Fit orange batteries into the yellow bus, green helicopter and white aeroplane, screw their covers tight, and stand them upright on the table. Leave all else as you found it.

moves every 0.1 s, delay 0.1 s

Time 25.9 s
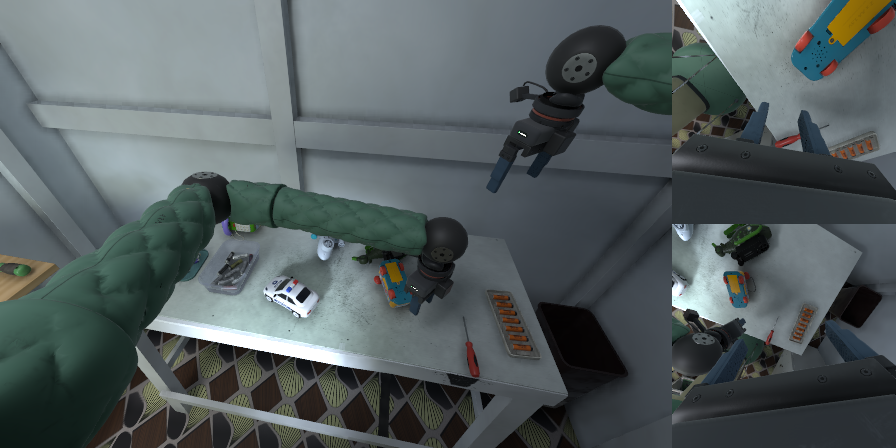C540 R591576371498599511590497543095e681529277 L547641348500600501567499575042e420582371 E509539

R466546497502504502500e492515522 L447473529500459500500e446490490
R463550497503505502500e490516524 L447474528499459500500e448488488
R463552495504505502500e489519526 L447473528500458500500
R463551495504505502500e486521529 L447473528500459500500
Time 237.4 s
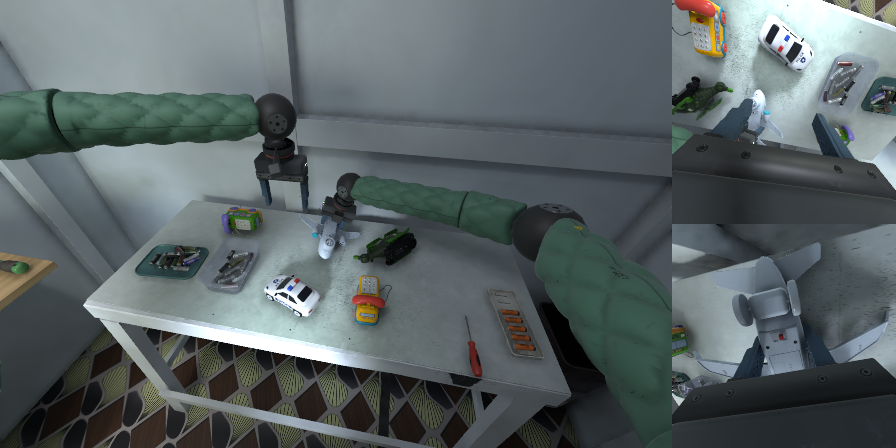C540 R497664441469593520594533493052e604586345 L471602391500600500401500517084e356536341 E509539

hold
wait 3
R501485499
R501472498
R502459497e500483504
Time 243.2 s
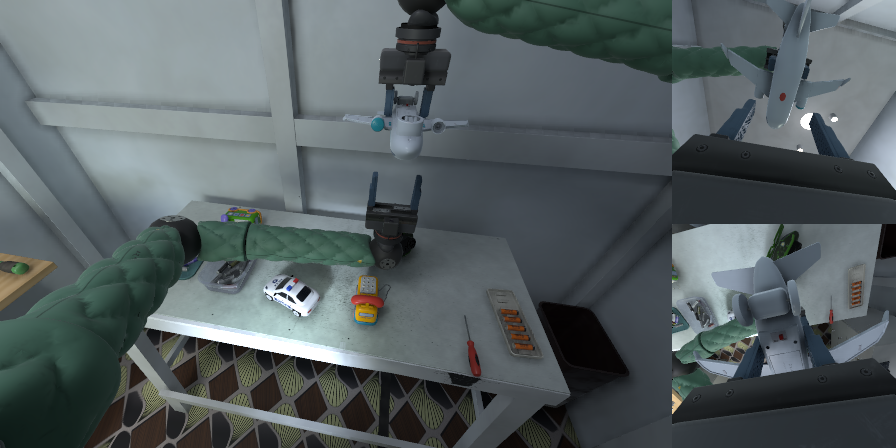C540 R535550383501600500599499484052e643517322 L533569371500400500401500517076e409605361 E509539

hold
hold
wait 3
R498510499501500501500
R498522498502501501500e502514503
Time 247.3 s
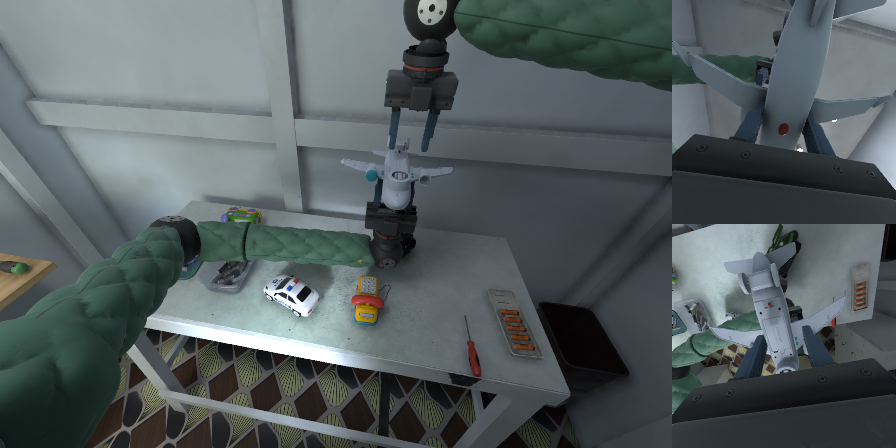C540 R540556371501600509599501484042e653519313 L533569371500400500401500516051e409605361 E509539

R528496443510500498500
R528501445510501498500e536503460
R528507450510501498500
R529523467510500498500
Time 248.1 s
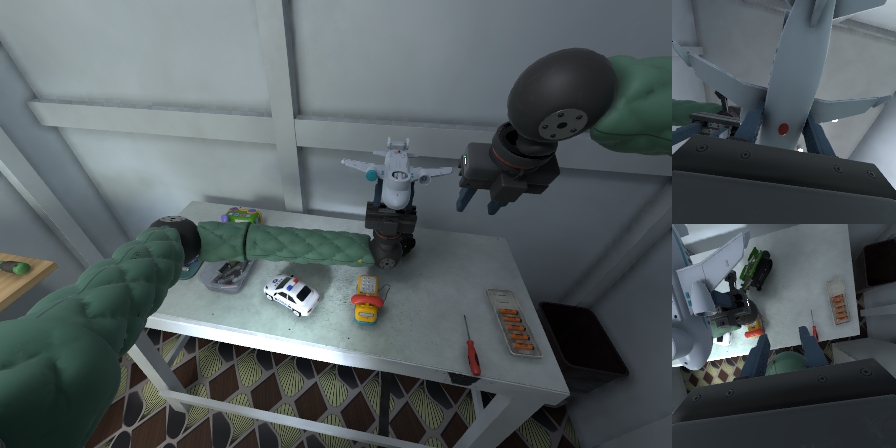C540 R566577347507591540599500483042e680533283 L533569372500400500401500516051e408605362 E509539

R526552511510501498500e516536477
R527552510510500498500e517536473
R528553510510500498500e514535473
R526551509511500498500
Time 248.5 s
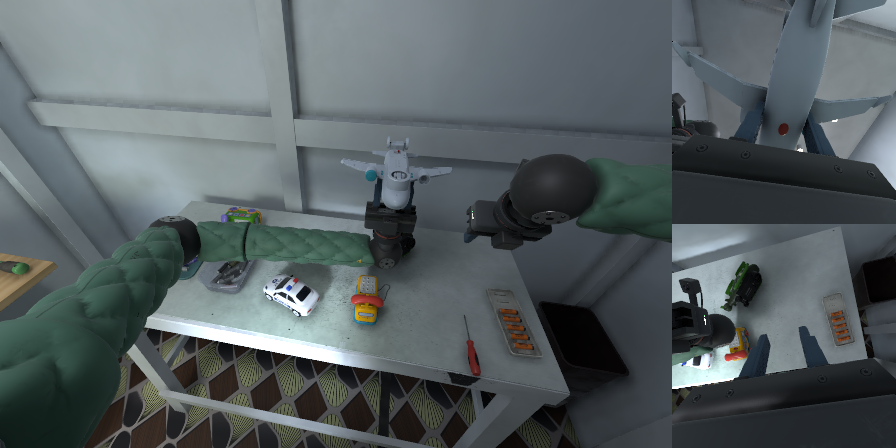C540 R578600352509584553598500482042e687547271 L533569372500400500401500516051e408605362 E509539

R525553508512500497500
R522555503515500497500
R517553496519501497500
R510548488521501496500
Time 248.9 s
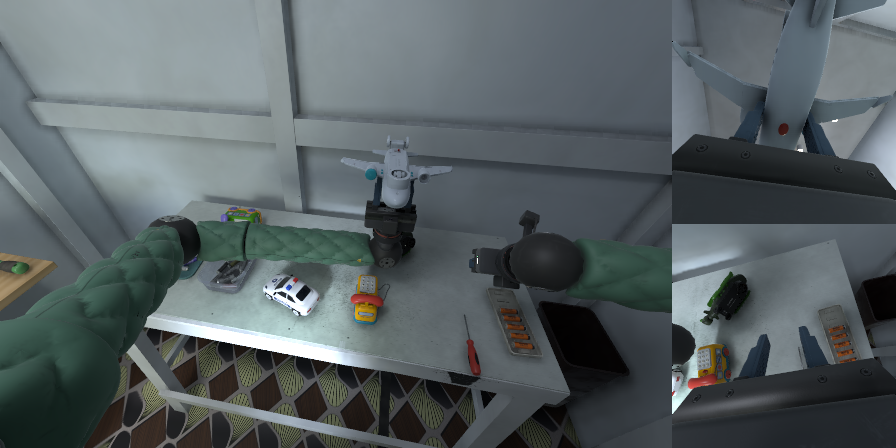C540 R588623354513570570598500482042e691562259 L533568372500400500401500516051e408605362 E509539

R504543482522500496500e500534486
R500538479522500496500
R496534476522500496500
R494531475522500496500
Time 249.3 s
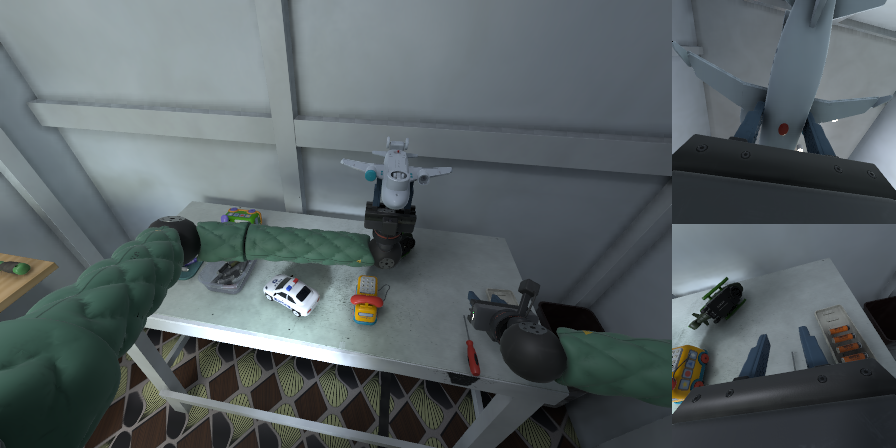C540 R589642346517544588598500481042e691578254 L533569372500400500401500516051e408606362 E509539

R494531472524500495500
R494531471525500495500
R493529472523499496500e488537507
R495523477518499496500
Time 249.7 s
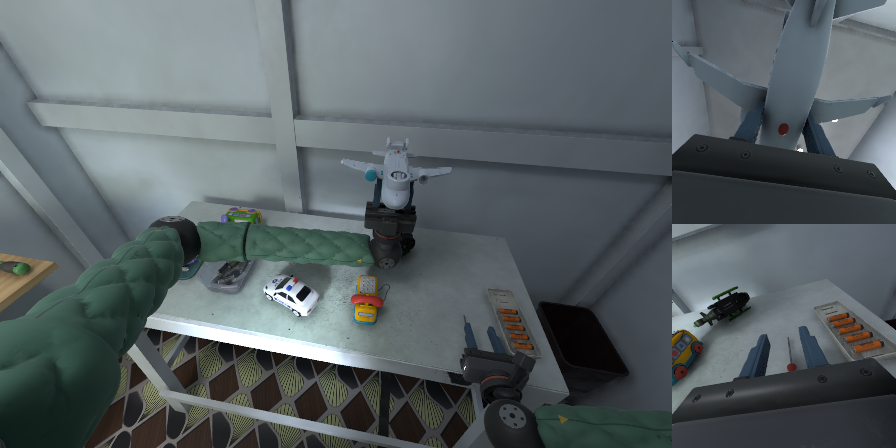C540 R587655334518511598598500482042e687595254 L533569372500400500401500516051e408605362 E509539

R496514485512500497500
hold
R498499499502500500500
hold
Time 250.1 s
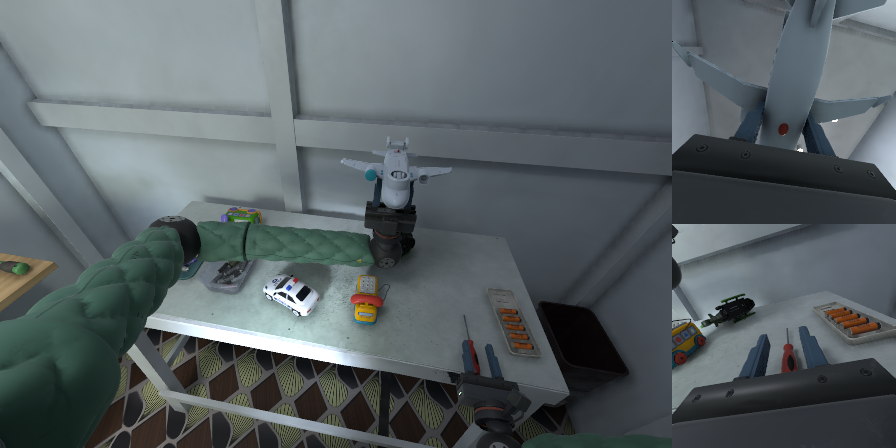C540 R586659330518500598598500482042e684600255 L533569372500400500401500516051e408605362 E509539

hold
hold
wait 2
R499509499
R499518498
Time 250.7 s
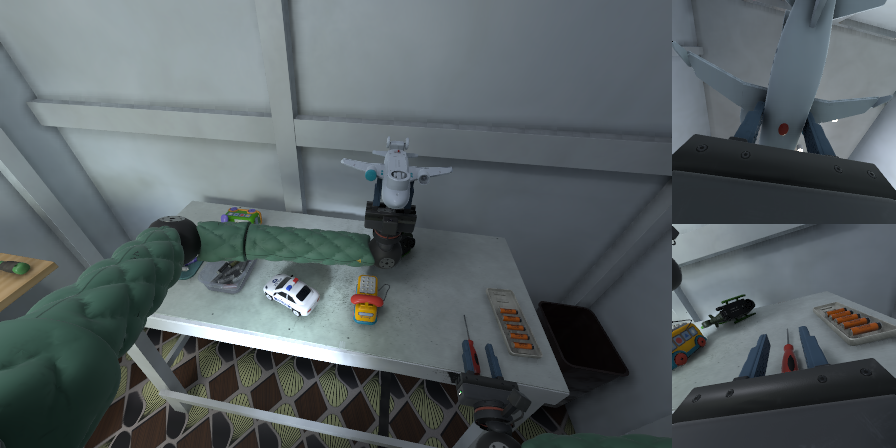C540 R586661330518500598598500482042e684601256 L533569372500400500401500516051e408605362 E509539

R499520498
R499515499499500500500
R499508500
hold
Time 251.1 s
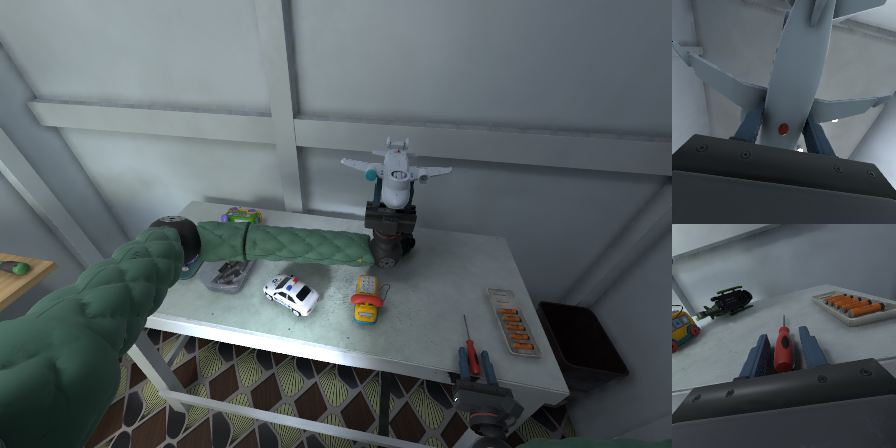C540 R586668330518500598598500482042e682605256 L533569372500400500401500516051e408605362 E509539

hold
R499499499500500500460
R499499499500500500460
R499498499500500500460
R499498499
hold
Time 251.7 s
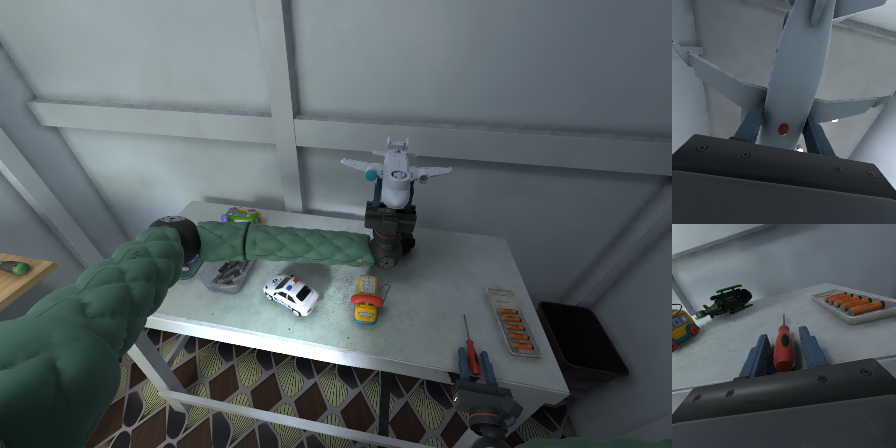C540 R586668330518501598598500482031e682605256 L533569372500400500401500516051e408605362 E509539

R499499499501500499469
hold
R499499499500500500500
Re499498505
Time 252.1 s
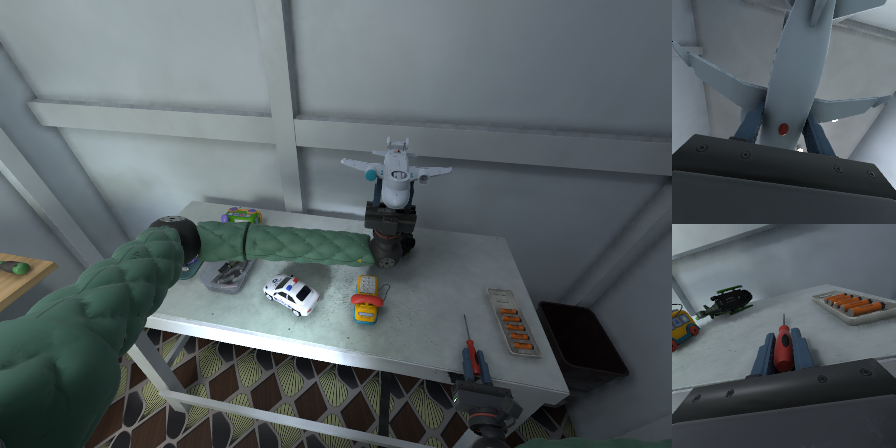C540 R586668330518500598598500482022e682605256 L533569372500400500401500516051e408605362 E509539

hold
hold
hold
R500486504
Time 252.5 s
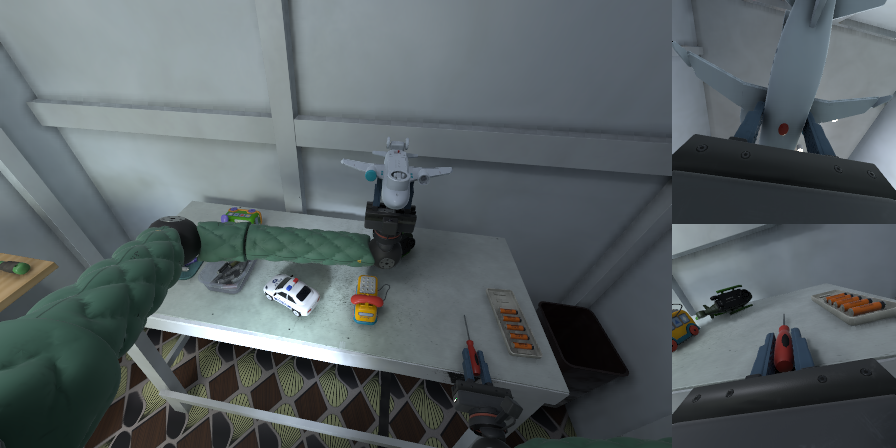C540 R586668330518500598598500482022e682604257 L533569372500400500401500516051e408605362 E509539

R501471510
R502458516497500500500e510474498
R503453521492500501500e512466498
R504450528486500503500e513460496
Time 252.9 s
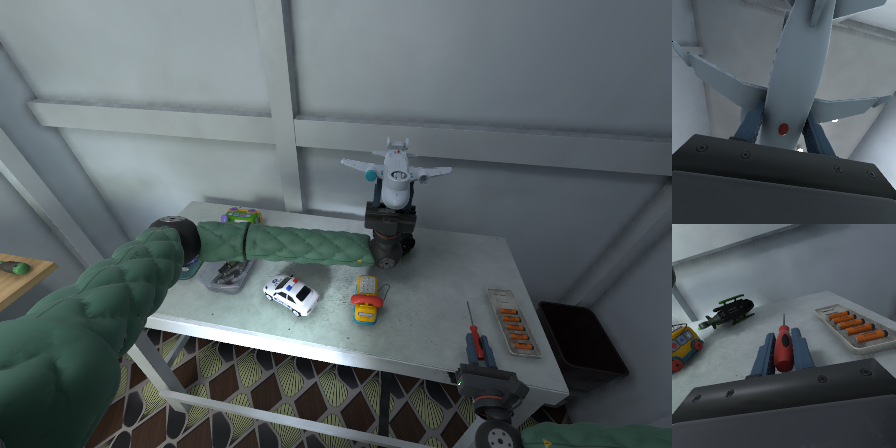C540 R587653337518506598598500482022e686594255 L533569372500400500401500516051e408605362 E509539

R504453530480500504500e512457497
R504458529477500504500
R504464527478500504500
R504466526478501505500
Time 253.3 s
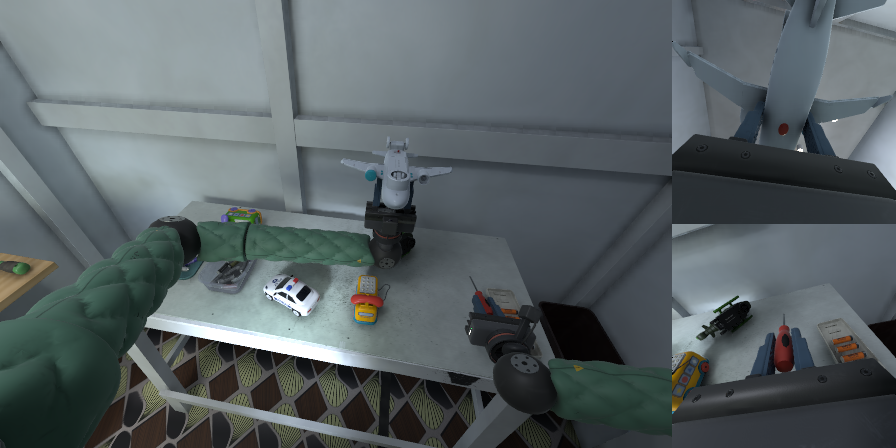C540 R590635350517537591598500482022e691577255 L533569372500400500401500516051e408605362 E509539

R503465524479503507500
R501462523480505509500
R499456525481511514500e496467525
R498451526483517519500e492467530
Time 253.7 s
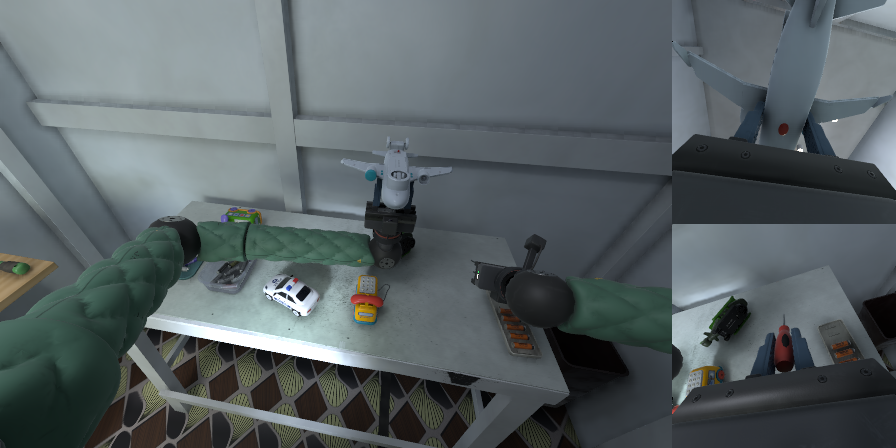C540 R591619361516564575596508473022e690563261 L533569372500400500401500516051e408605362 E509539

R494446524486524524500
R491446521490530527500
R488445519494536529500
R487445518496541530500
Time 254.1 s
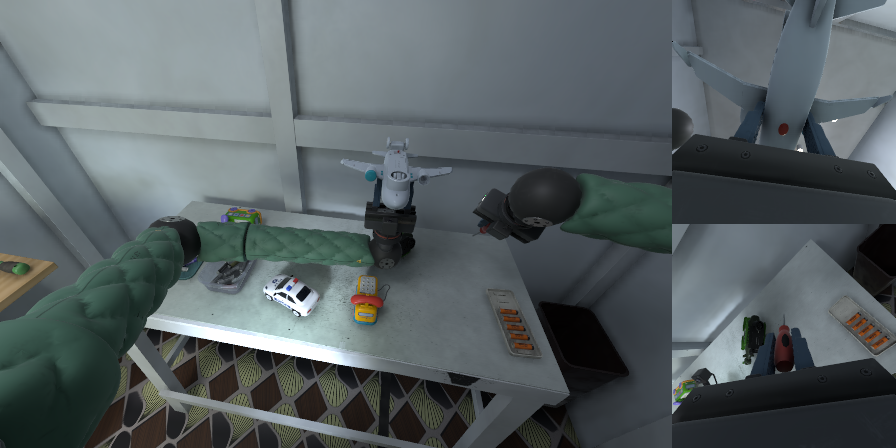C540 R588596371515581557567534434022e686553273 L533569372500400500401500516051e408605361 E509539

R486442518498545530500e483484535
R486444518499546528500e481482535
R486443517499546526500
R486442517498548525500
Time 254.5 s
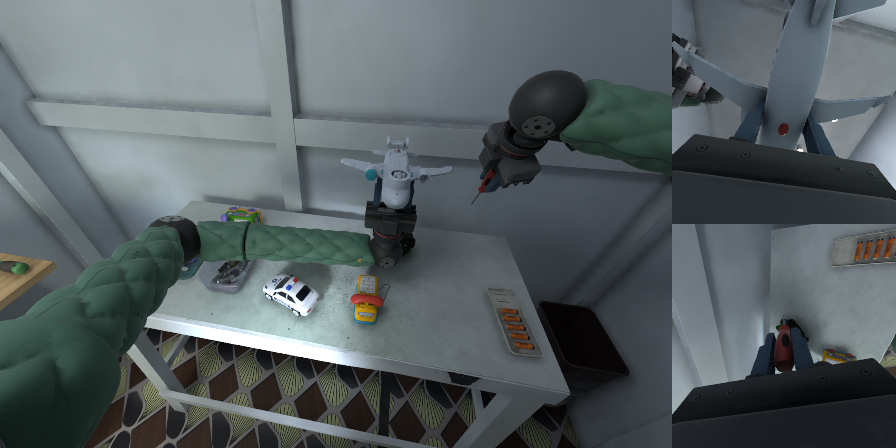C540 R582571379513589545492546411022e679545287 L533569372500400500401500516051e408605361 E509539

R486444517497548523500
R486445518497548521500e475480534
R485444516497550521500e473476532
R483446513497550520500e473478530
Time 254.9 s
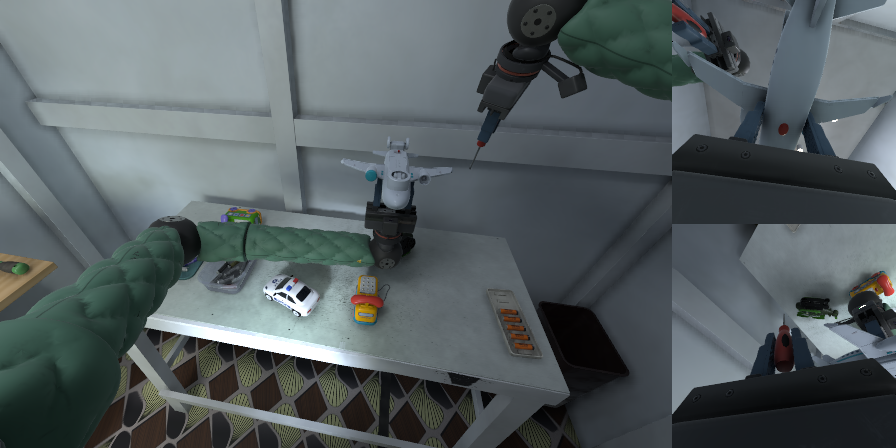C540 R577548386510594531423527442022e669535300 L533569372500400500401500516051e408605361 E509539

R476455505497549518500e473481528
R469467495497547515500e474482525
R464478486496545512500e478473516
R460485479495543510500e480471512
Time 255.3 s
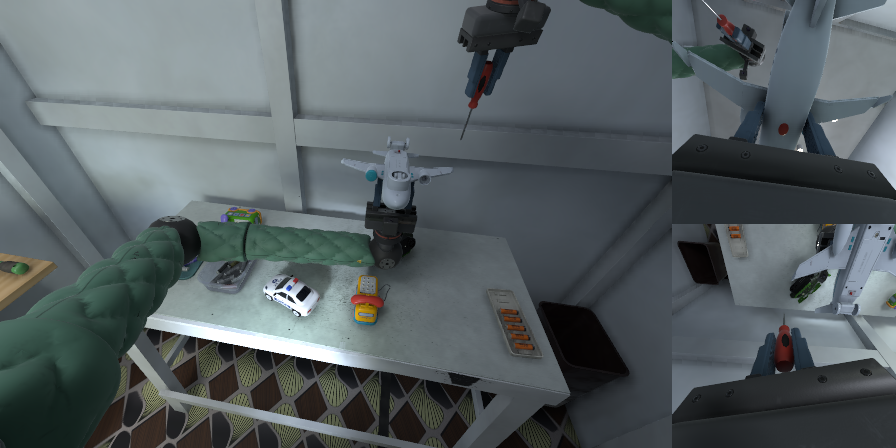C540 R565533385506598520400504507022e659524309 L533569372500400500401500516051e409605361 E509539

R457489474495543509500e478479515
R455492473495544508500e476485518
R454492473494544507500e475483517
R454495473494544506500
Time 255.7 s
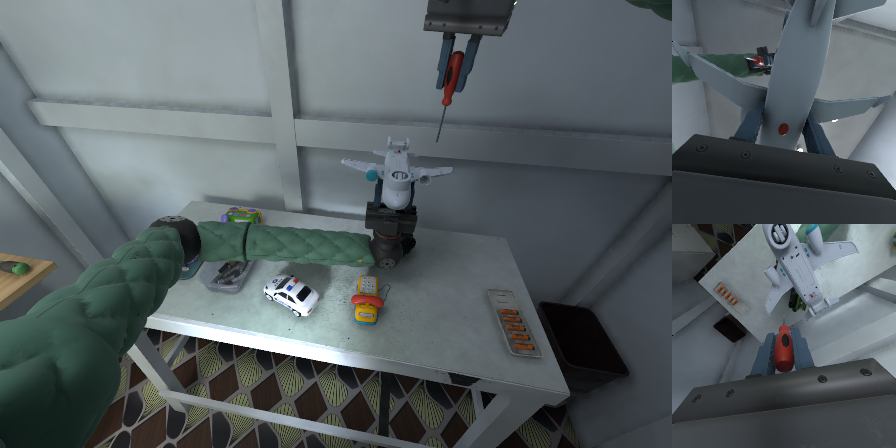C540 R547530375504599509425497566022e650514314 L533569372500400500401500516051e409605361 E509539

R454498473494544505500
R464507478495534504500e483488509
R480517487497519503500e494489500
R494516494499508502500e500495497
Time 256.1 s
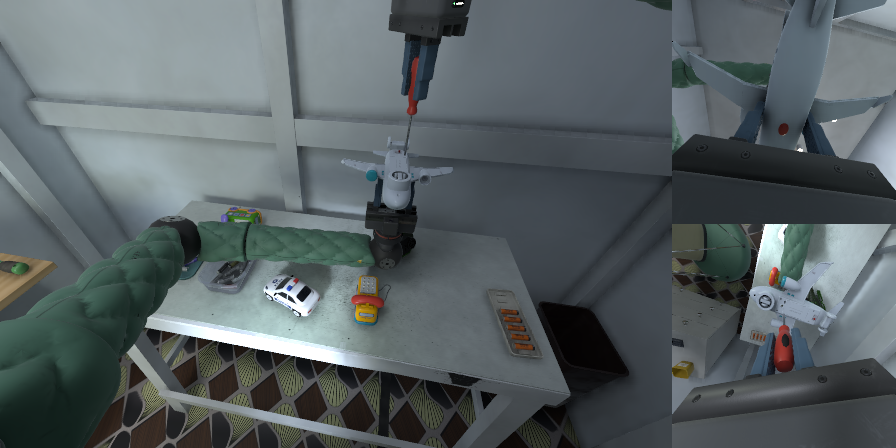C540 R532533366501600501464500593022e644506316 L533569372500400500401500516051e409605361 E509539

R499507497e500501500
R500501499
hold
hold
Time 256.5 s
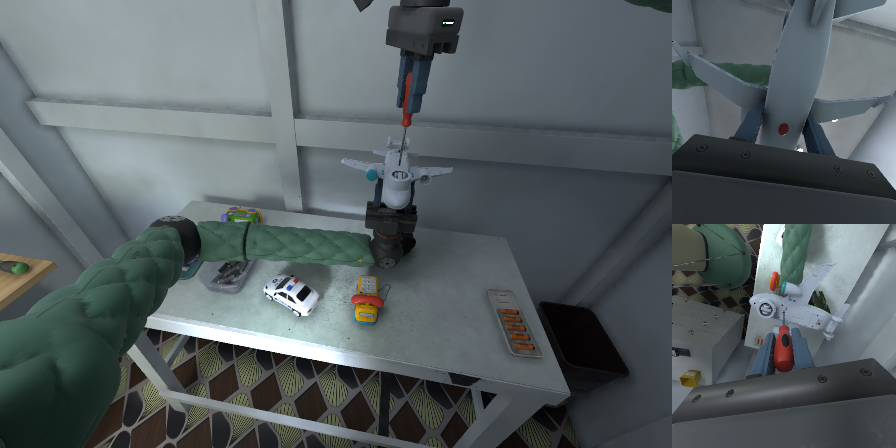C540 R532535366500600501466499594022e644505315 L533569372500400500401500516051e409605361 E509539

hold
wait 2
R499503498
R499506497501500499500
R499505497
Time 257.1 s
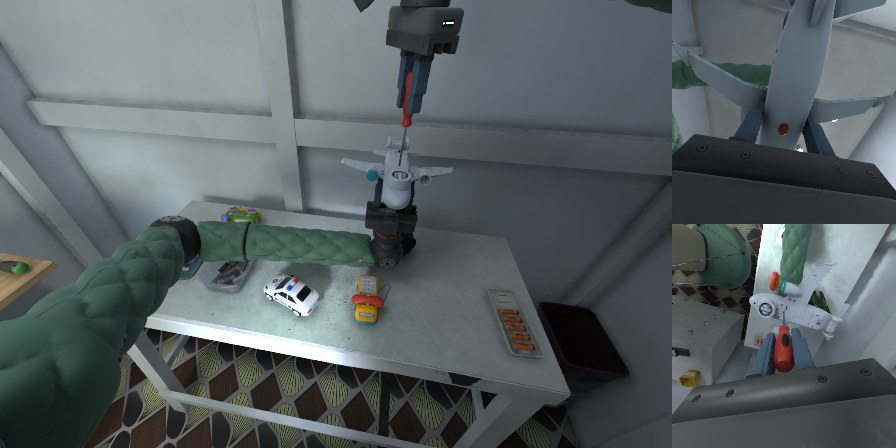C540 R532536366500600501466499594022e644505315 L533569372500400500401500516051e409605361 E509539

hold
hold
hold
hold
R499500500500497501500
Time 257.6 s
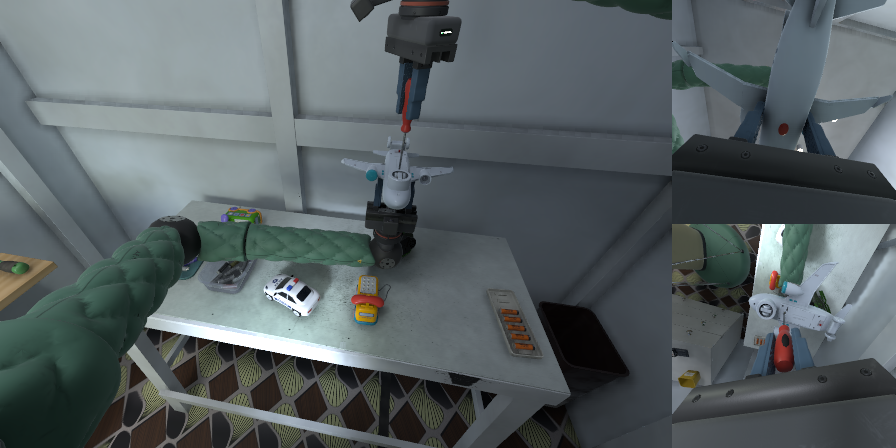C540 R532538366501600502466499594022e644506315 L533569372500400500401500516051e409605361 E509539

R499501500500494501500
R500504500500493500500
R500507499500490500500
R499505498500472500500
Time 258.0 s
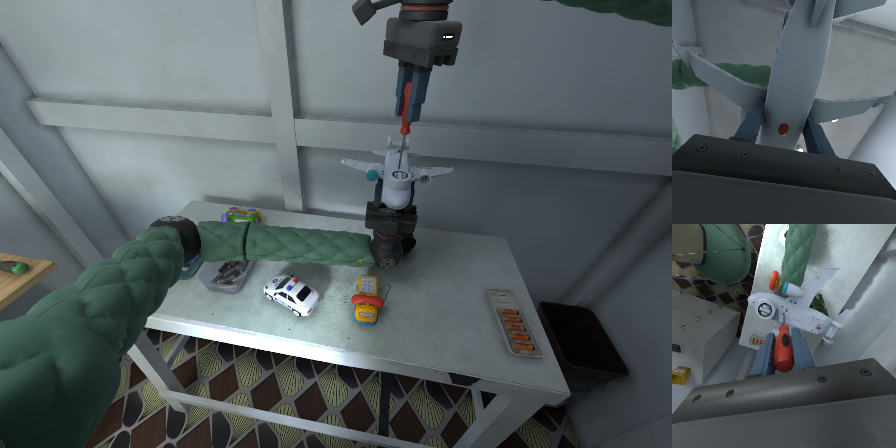C540 R532539366500600502456499590022e645508316 L533569372500400500401500516051e409605361 E509539

R499503498500453499500e499521511
R500502498500445499500
R500502498500444499500
R500502498500443499500e498525511
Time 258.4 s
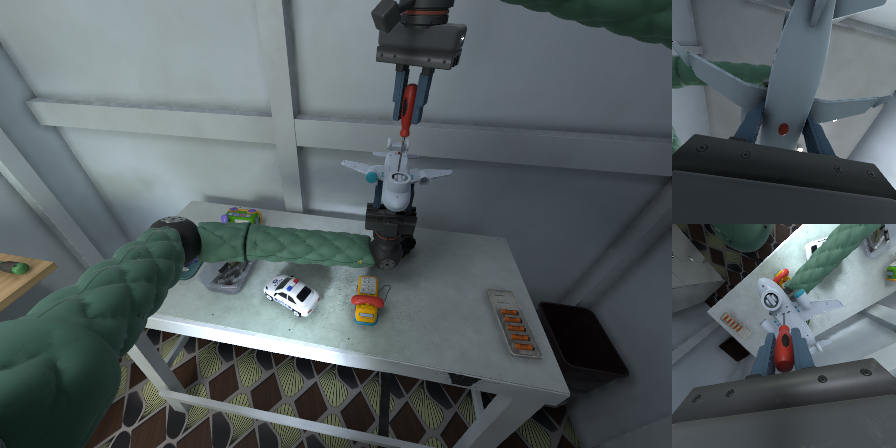C540 R532540366500600502407499536022e645516320 L533570372500400500401500516051e409606361 E509539

R499502499500444499500
R500502499500443499500
R500502499500445499500e496522510
R500502499501444499500
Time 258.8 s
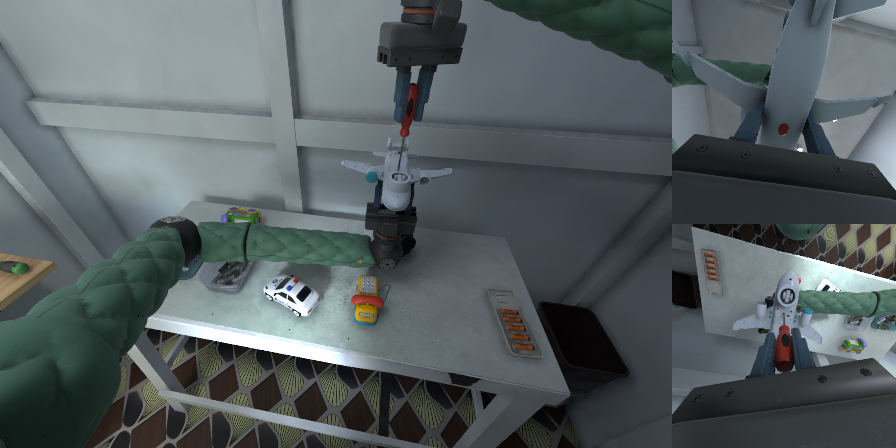C540 R532540366499600501410500455022e644524323 L533570372500400500401500516051e409606361 E509539

R499502499501444498500
R499502499501443498500
R499502499500443499500e495522509
R500502499500445499500
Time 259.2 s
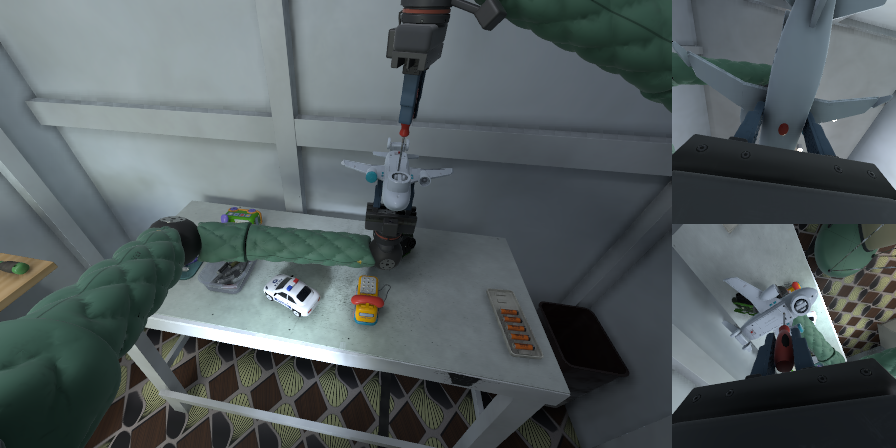C540 R533540366499600501472501404022e642531326 L533570371500400500401500516051e409606361 E509539

R499502499501443499500
R499502500501445499500e494520508
R499502500500443498500
R499502500500444499500
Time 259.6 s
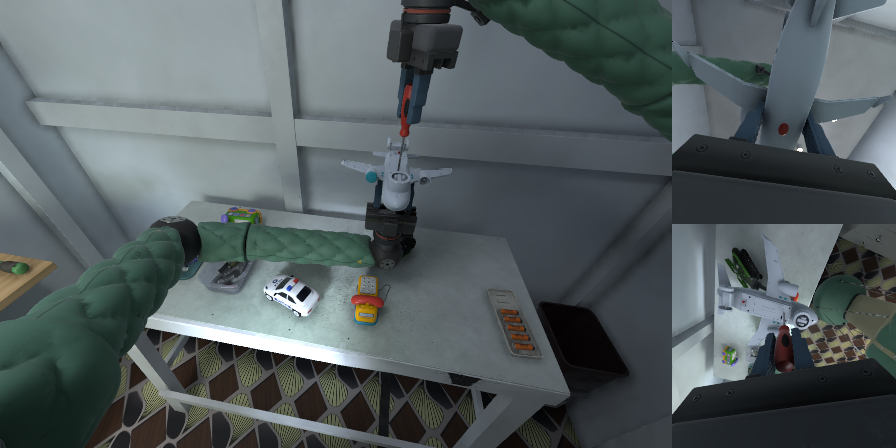C540 R533540366500600501552501414022e640537329 L533570372500400500401500516051e409606361 E509539

R499502499501443499500e496516505
R499502499501444499500e498507502
R498502499501445499500e499503501
R498502499501444499500e500505501
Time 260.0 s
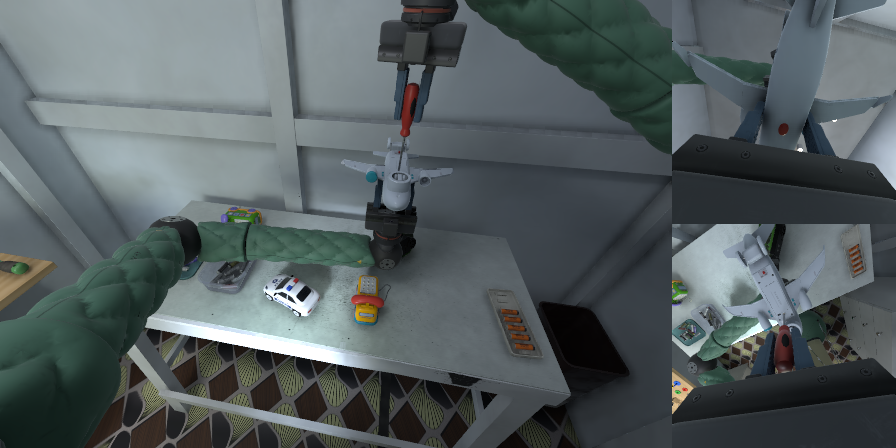C540 R532539366500600501598501480022e639539330 L533570371500400500401500516051e409605361 E509539

R498502499501443499500e498506502
R498502499501447499500e498506502
R499502499501468499500
R499502499501488500500
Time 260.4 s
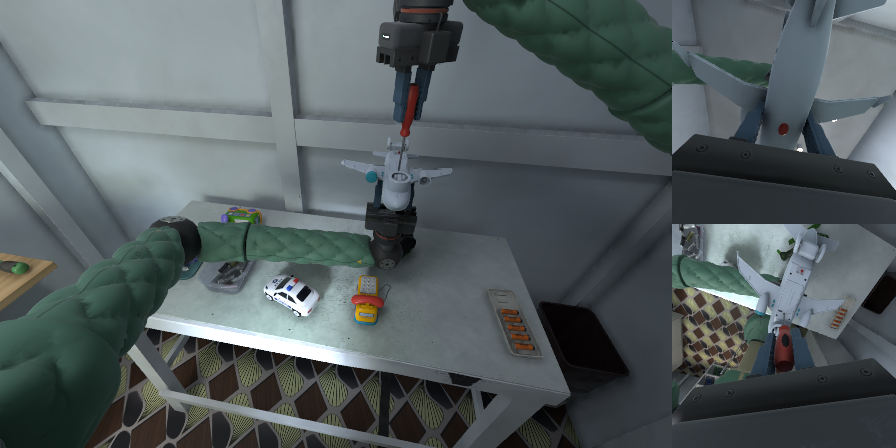C540 R532539366500600501588499548022e638539330 L533570372500400500401500516051e409606361 E509539

hold
hold
R499497499e501498499
R499492499500503500500e504485495
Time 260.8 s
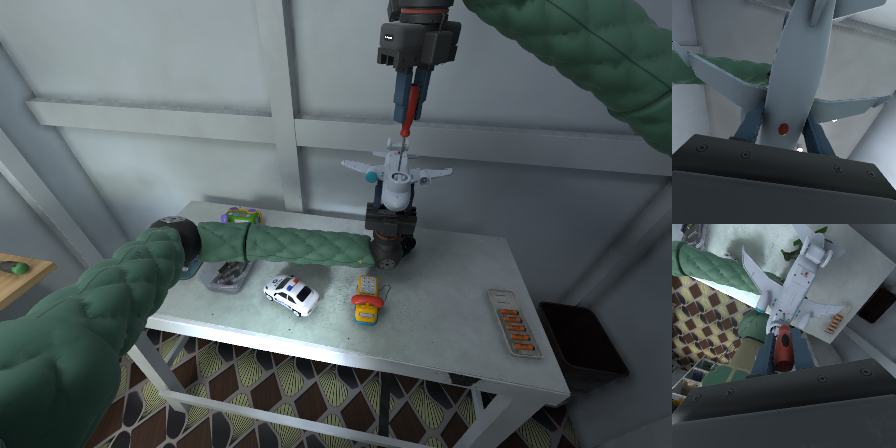C540 R532539366500600501587500550022e639538330 L533569371500400500401500517051e409605361 E509539

R499493499501517500500e506478492
R500496498501533501500e506483492
R500498499500542501500e505489494
R500498499500548501500
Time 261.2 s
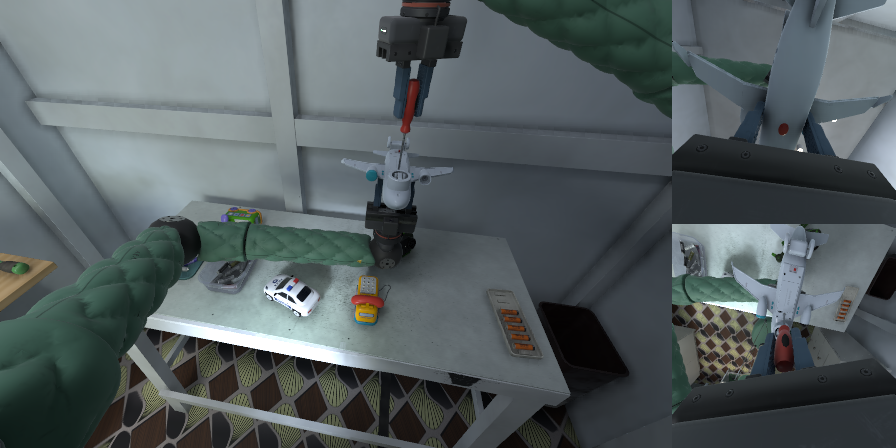C540 R532538366500600502599500510022e642529327 L533569372500400500401500516051e409605361 E509539

R500498499500554501500
R500499498500555501500e503488494
R500498498500555501500
R500497498500554501500e502486494
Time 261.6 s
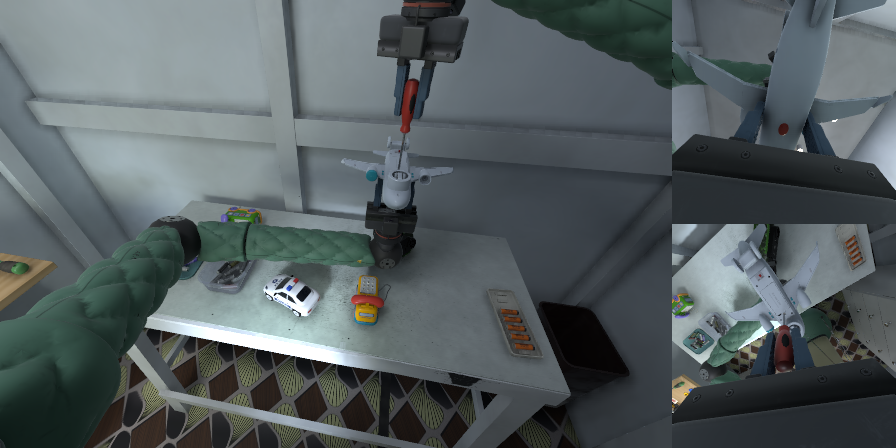C540 R532538366500600502576501435022e643522323 L533569371500400500401500516051e409605361 E509539

R500498498500556501500
R499498498500555501500e502486494
R499499498500555501500
R499498498500556501500e501485493
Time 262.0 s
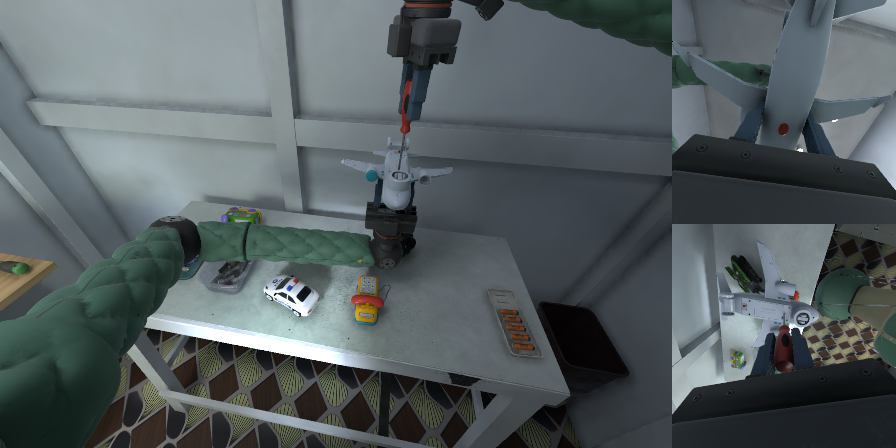C540 R533538366500600502502502400022e645515319 L533569372500400500401500516051e409605361 E509539

R499499498500555501500
R499497498500556501500e499484493
R499498498500555501500
R498498498500555501500e498485494
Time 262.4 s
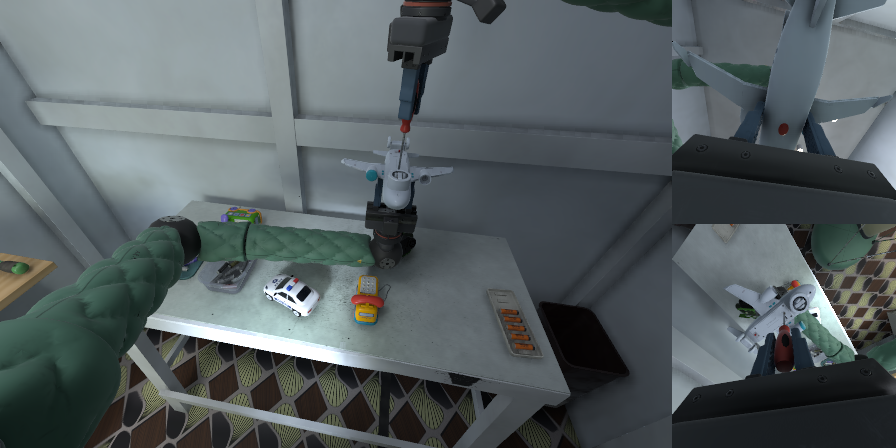C540 R532538366500600502428501431022e645506315 L533569372500400500401500516051e409605361 E509539

R498498498500556501500
R499498499500556501500e497483493
R499499499500557501500
R498498499500559501500e496482493
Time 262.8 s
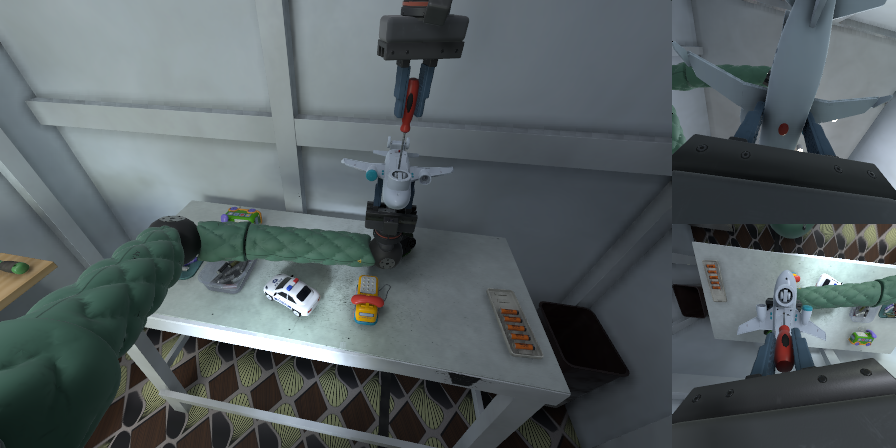C540 R532538366500600501400500508022e645497310 L533569372500400500401500516051e409605361 E509539

R498498499500558501500
R498498499501558501500e494481492
R499499499500558501500
R499498499500547501500e493484494
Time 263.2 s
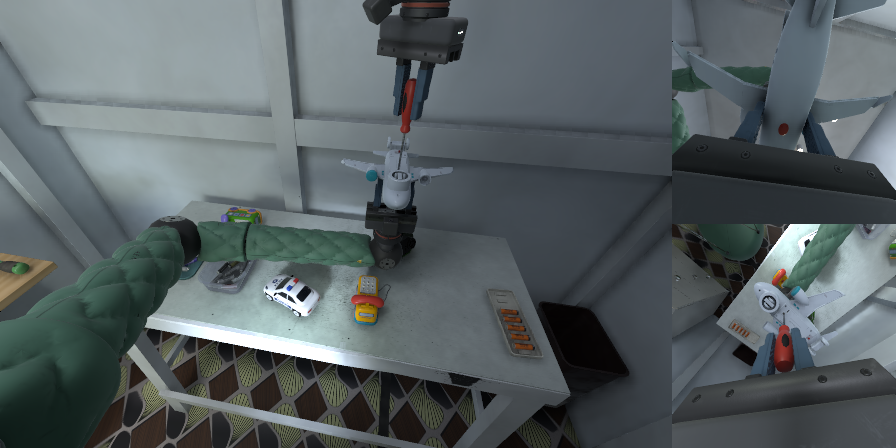C540 R532538366500600501443499582022e643488305 L533569372500400500401500516051e409605361 E509539

R499498499500528501500
R499498499501512500500
hold
hold
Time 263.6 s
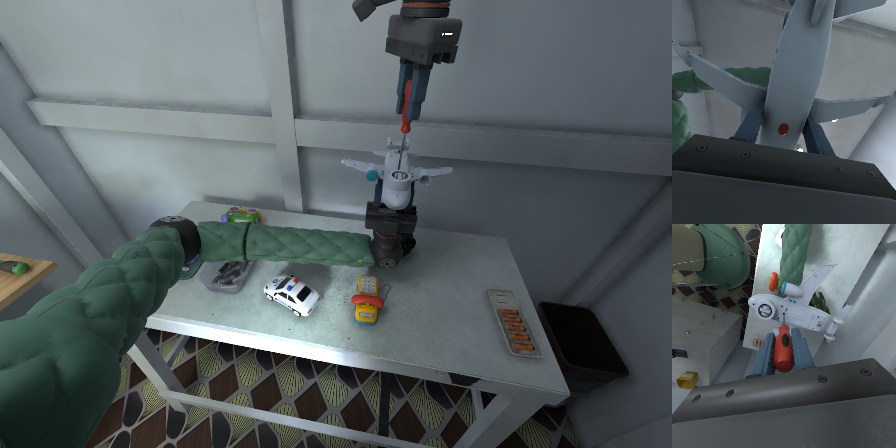C540 R532538366500600502466498594022e642484303 L533569372500400500401500516051e409605361 E509539

R499498498500500500500
R499498498
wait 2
R499500499500497500500
R499501498500494499500
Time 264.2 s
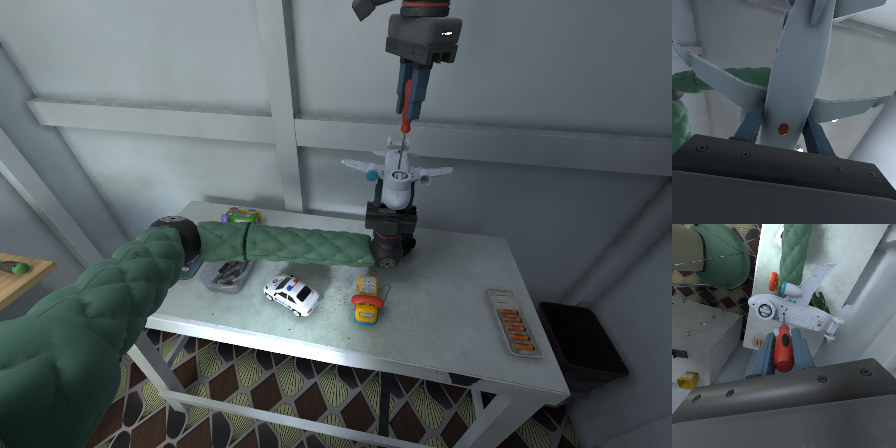C540 R532538366500600502466498594022e642484303 L533569372500400500401500516051e409605361 E509539

R499503498500493499500
R499505498500490500500
R499504498500472500500
R500502498500453499500e503525516
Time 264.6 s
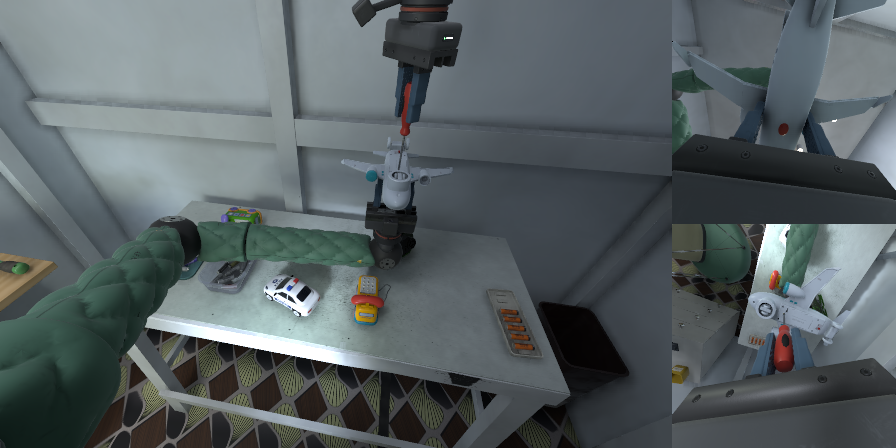C540 R532539366500600502451498587022e643488306 L533569372500400500401500516051e409606361 E509539

R500502499499444499500
R500501499499441499500e503528517
R500501498500440499500
R500501498500441499500e502527515
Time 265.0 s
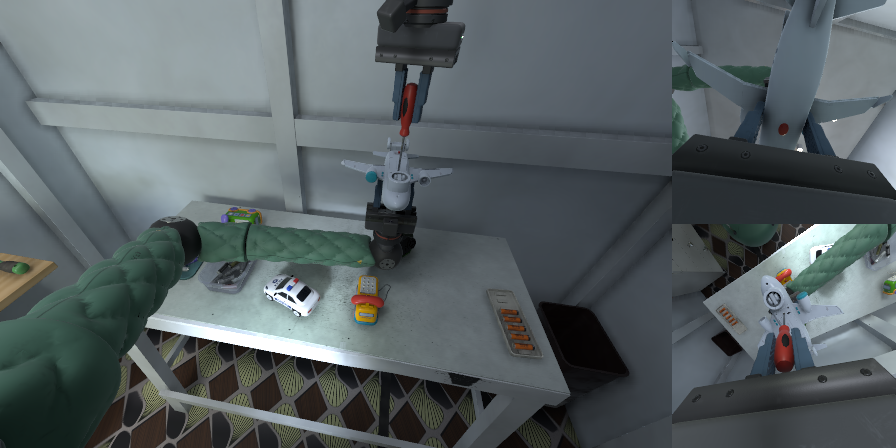C540 R532539366501600502403500523022e645498311 L533570372500400500401500516051e409606361 E509539

R500502498499442499500
R500501499499441499500e501527514
R500502499500442499500
R500501499500443499500e500525513
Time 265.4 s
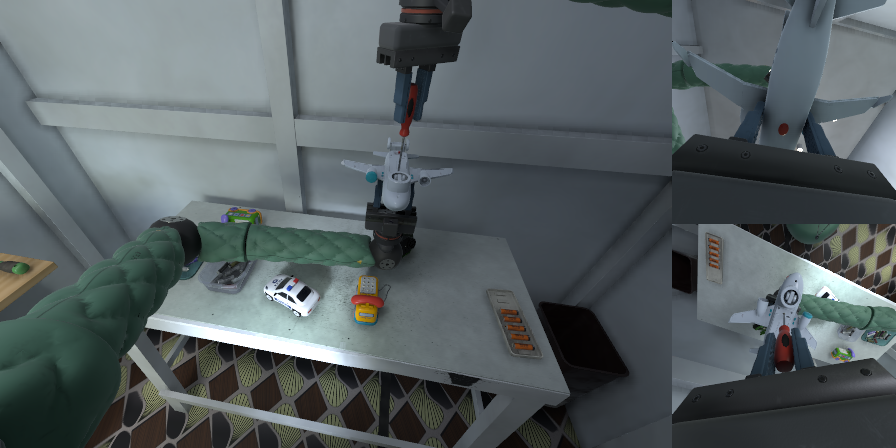C540 R532539366500600502419501441022e645506315 L533569372500400500401500516051e409605361 E509539

R500501499500444499500
R500501499500444499500e498526513
R499502500500444499500e497524512
R499502500500444499500
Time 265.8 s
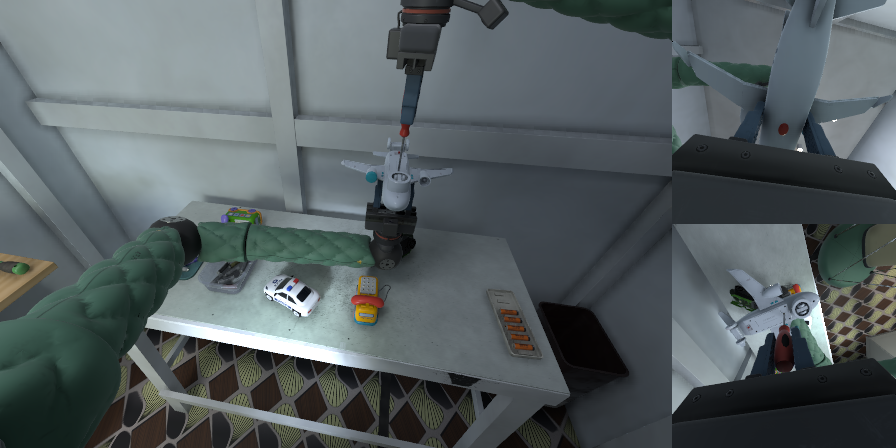C540 R533539366500600502489502401022e645515319 L533569372500400500401500516051e409606361 E509539

R499501500500444499500
R499501499500443499500e496523511
R499501499500444499500
R498501499500444499500e495522511
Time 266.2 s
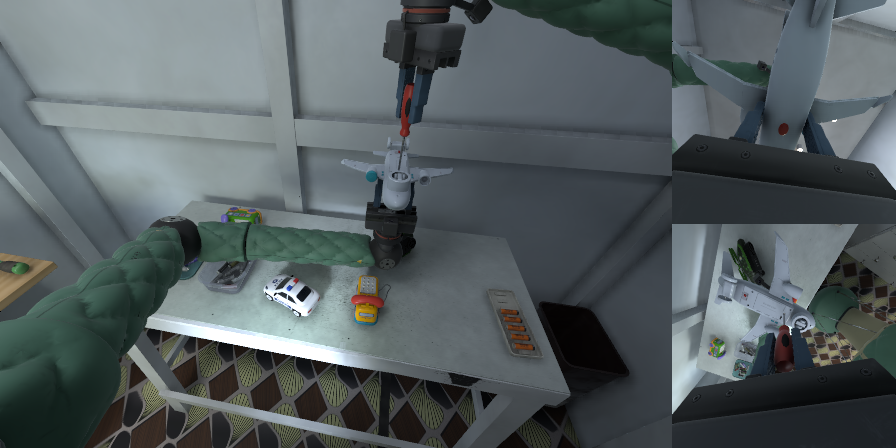C540 R532539366500600502566501424022e644522323 L533569372500400500401500516051e409605361 E509539

R498501499500444499500
R499500499500445499500e494521510
R499501499500444499500
R499500499500445499500e494521509
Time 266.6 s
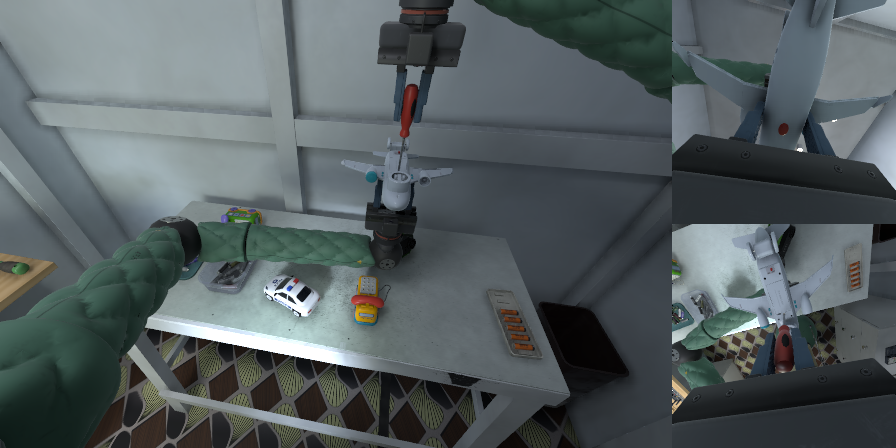C540 R532539366500600502600500498022e642530326 L533569372500400500401500516051e409605361 E509539

R498501499500453499500
R499500498500473500500
R499501498500492500500
hold
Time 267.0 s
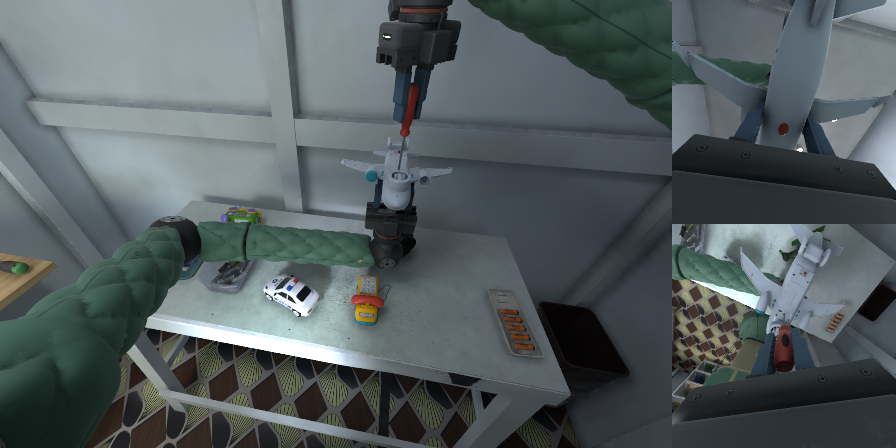C540 R532539366500600502587499549022e641533328 L533569371500400500401500516051e409605361 E509539

hold
R500496499e500496499
R499492499500503500500e503485495
R500493498500517500500e504479492
